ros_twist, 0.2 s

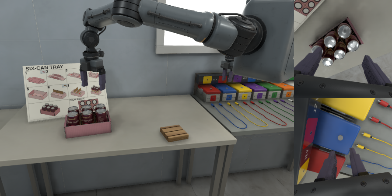R 339 -342 149, 0 0 -100, -100 -2 0, 32. L 542 500 221, 1 0 -100, -93 -36 0, 94. Base. Camera -292 895 511, 70 -61 -36, -65 -76 2

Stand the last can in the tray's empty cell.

right_twist: {linear: {x: 0.000, y: 0.000, z: 0.000}, angular: {x: 0.00, y: 0.00, z: 0.00}}
right_gripper: {position: 0.032}
left_twist: {linear: {x: -0.015, y: 0.029, z: 0.071}, angular: {x: 0.00, y: 0.00, z: 0.00}}
left_gripper: {position: 0.094}
cmd_vel: {linear: {x: 0.000, y: 0.000}, angular: {z: 0.00}}
